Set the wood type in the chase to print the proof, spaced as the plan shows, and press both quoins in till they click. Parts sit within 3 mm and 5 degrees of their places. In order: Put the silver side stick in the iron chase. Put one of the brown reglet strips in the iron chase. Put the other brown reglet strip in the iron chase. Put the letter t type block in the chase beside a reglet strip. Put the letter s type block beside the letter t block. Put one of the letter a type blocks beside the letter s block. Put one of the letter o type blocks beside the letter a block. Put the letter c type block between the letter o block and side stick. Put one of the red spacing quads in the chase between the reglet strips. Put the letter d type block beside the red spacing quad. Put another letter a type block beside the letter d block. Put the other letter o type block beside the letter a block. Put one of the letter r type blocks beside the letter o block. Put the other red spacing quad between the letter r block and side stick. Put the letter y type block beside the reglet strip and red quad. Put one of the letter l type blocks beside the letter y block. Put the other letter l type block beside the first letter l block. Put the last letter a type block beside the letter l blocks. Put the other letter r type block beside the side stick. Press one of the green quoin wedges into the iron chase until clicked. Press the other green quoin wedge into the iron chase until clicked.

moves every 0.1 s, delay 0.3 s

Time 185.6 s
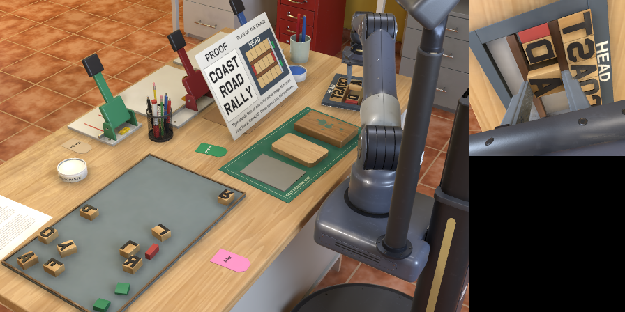C536 R610788762500600500406500533041e605700682

hold
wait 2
R501502499
R502504499
R502506499
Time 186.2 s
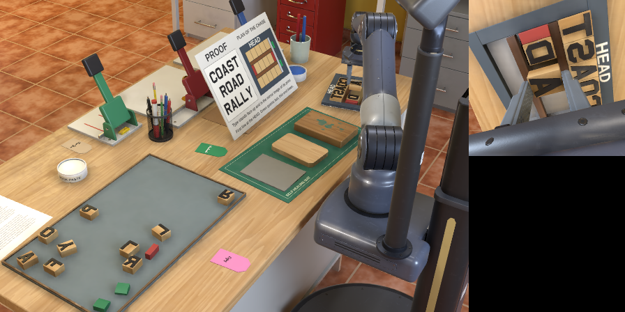C536 R610788762500600500406500533041e605700682

R501507499
R501508499
R500508500
R500509500
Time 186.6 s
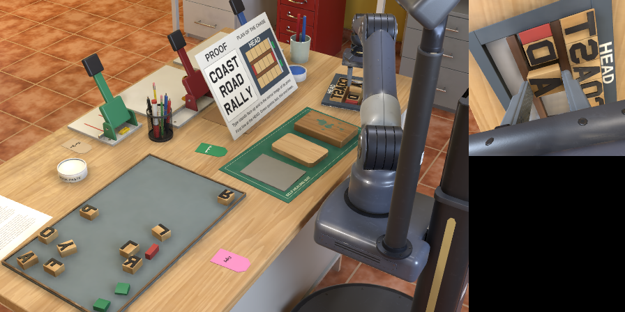C536 R610791761500600499406500533041e605701683

R499510499
R499509498
R497507498
R497504498
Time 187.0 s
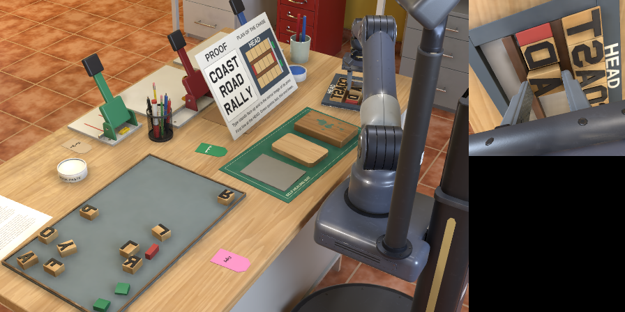C536 R610795762500600499406500533041e605703684

R498502499
hold
hold
R499499499501500500500
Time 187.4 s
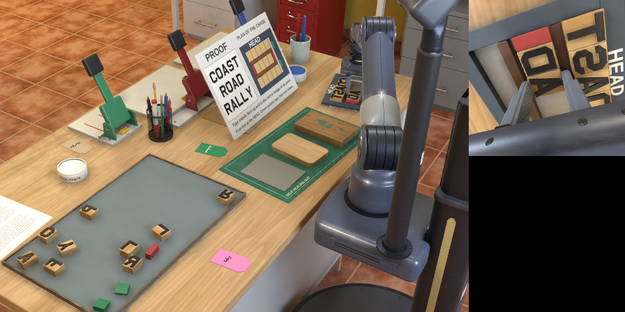C536 R610797761500600500406500534041e605703684

hold
hold
R499499499500500500510
R499499499500500500505
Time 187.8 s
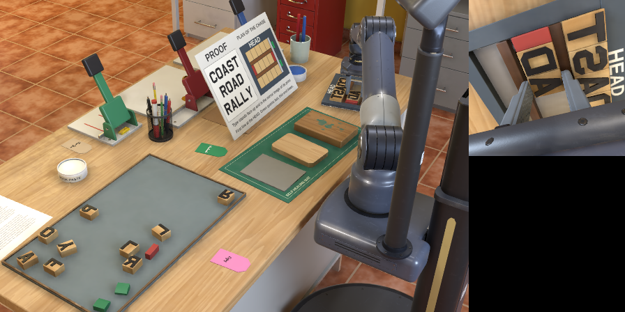C536 R610797761500600500406500534041e605703684

hold
hold
hold
hold
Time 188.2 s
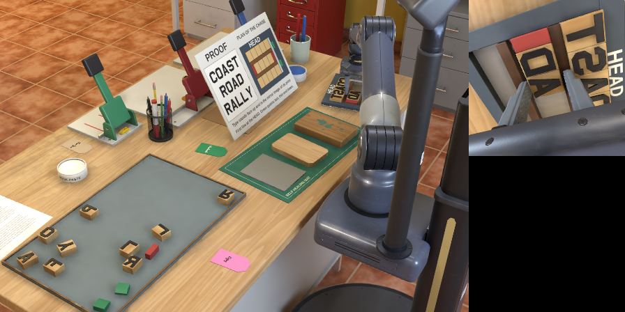C536 R609797761500600500406500534046e604703684

hold
R500494499
R499486499
R494474498500499500500
R487464496500497500500
R479461495500495500500
R472463492500494500500
R469470486500493500500
